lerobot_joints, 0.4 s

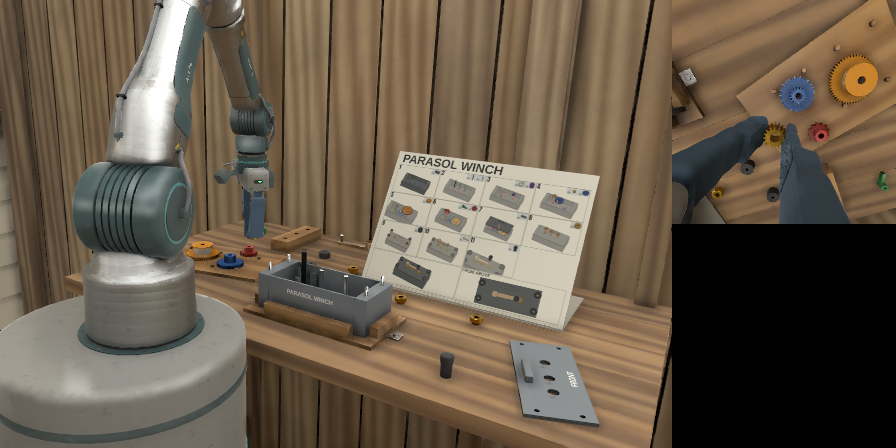R joints -33 27 114 0 39 58, 441 271 87, 1 1 -100, 43 90 1, 22. Torso joints 169. Base. Camera -350 -740 465, 70 67 -27, 70 -72 4
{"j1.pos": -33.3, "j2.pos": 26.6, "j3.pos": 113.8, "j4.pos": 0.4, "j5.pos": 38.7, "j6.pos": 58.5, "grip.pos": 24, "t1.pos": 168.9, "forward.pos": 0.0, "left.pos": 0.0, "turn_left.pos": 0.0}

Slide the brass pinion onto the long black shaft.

{"j1.pos": -24.4, "j2.pos": 18.0, "j3.pos": 123.7, "j4.pos": -0.2, "j5.pos": 37.8, "j6.pos": 50.0, "grip.pos": 19, "t1.pos": 168.9, "forward.pos": 0.1, "left.pos": 0.0, "turn_left.pos": 0.0}
